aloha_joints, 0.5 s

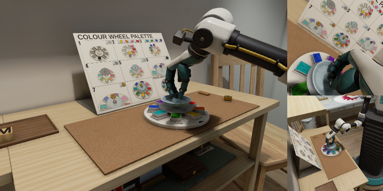R joints 12 1 101 -18 -78 29, 492 -287 84, 1 -2 -100, 87 -50 2, 14, tips 16 33 124, 24 64 125, 7 61 126, -10 42 58, -22 41 53. Torso joints 386. Base. Camera 317 296 256, 43 -86 -29, -89 -45 -1
[0.201, 0.010, 1.755, -0.319, -1.355, 0.497, 0.15, 0.016, 0.033, 0.124, 0.024, 0.064, 0.125, 0.007, 0.061, 0.126, -0.010, 0.042, 0.058, -0.022, 0.041, 0.053, 0.386, 0.000, 0.000, 0.000]

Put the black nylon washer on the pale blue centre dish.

[0.189, 0.014, 1.738, -0.313, -1.324, 0.511, 0.01, 0.016, 0.039, 0.122, 0.024, 0.061, 0.124, 0.006, 0.057, 0.124, -0.010, 0.042, 0.058, -0.021, 0.040, 0.053, 0.386, 0.000, 0.000, 0.000]
